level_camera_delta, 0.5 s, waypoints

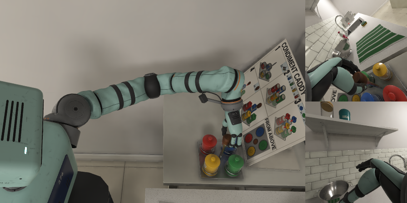R 71 528 -27, 74 51 44, 65 -37 -67, 81, tips 13 -10 103, 18 89 104, 3 89 105. L 233 721 426, 0 100 1, -31 -1 95, 30, tips 15 -18 105, 20 -60 105, 5 -60 105. Base. Camera 874, -1 77 63, 100 2 0

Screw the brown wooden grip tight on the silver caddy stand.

R499499500500500500500 L499499500500374499504t500502500i500499500m500497500 B500500500
